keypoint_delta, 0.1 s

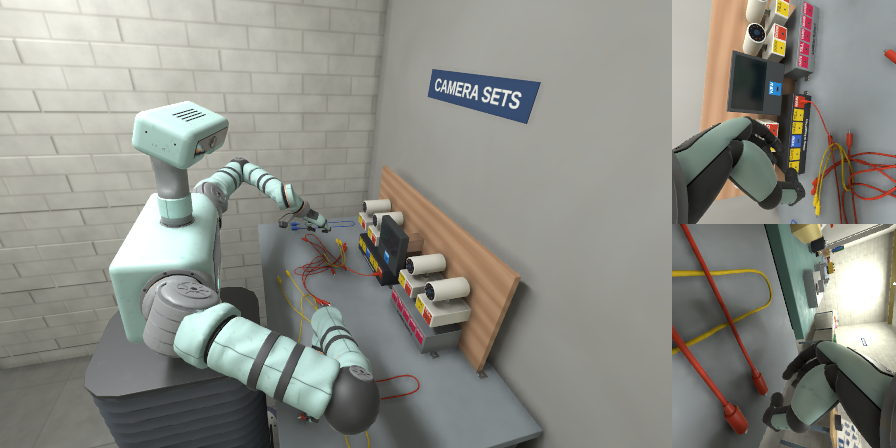R -38 747 435, -47 87 -12, 25 0 -97, 12, tips 14 22 90, 14 55 91, 6 36 62. L -35 586 996, 9 87 48, -98 0 18, 12, tips 15 -22 90, 15 -56 91, 5 -36 63. Base. Camera 779, 2 48 87, 100 -5 0

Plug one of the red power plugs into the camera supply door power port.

R501510501502501493501501502t500501500i500501500m500500501 L500500500495500501504500499t501500500i500500500m500500500 B500500500
